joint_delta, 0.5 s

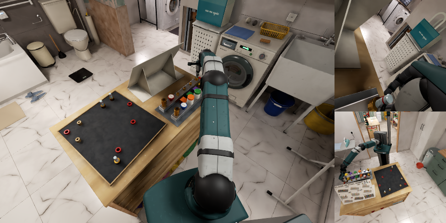R joints 26 68 44 31 0, 775 -326 103, 0 0 -100, 90 -43 0, 10, tips 14 29 124, 18 62 126, 7 45 69. Torso joints 713. Base. Head -18 52. Camera 12 149 778, 59 -19 -79, -31 -95 0

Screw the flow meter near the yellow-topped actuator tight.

R500501499500500490t499519497i504481495m500500500 B500500500
